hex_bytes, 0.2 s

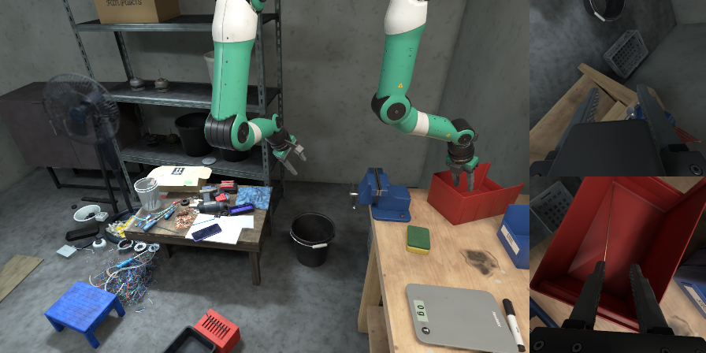R 637 665 884, 38 91 15, 57 -11 -81, 32. L 87 609 973, 40 84 36, 56 -54 62, 50. Base. Camera 1262, -3 56 83, 100 5 0

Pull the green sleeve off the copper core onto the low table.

86C8A669B6EE90A7458188008008008008008005EE800800800
